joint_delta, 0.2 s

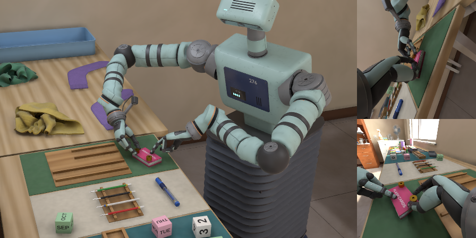R joints 61 78 -56 108 131 -38 16, 509 -159 29, -32 62 -71, 89 46 0, 11, tips 12 23 103, 13 55 106, 5 38 54. L joints 82 32 -76 124 43 -92 87, 450 -72 12, 37 -4 -93, -62 74 -27, 0, tips 28 -65 79, 24 -92 102, 5 -34 53. Torso joints 128. Base. Camera 1491 948 868, -66 -61 -44, -70 72 4

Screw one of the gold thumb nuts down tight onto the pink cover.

R499499501498502498498512t500490501i500505499m500499506 L507492493480530497489500t500500501i500525505m500500500 T499 B500500500
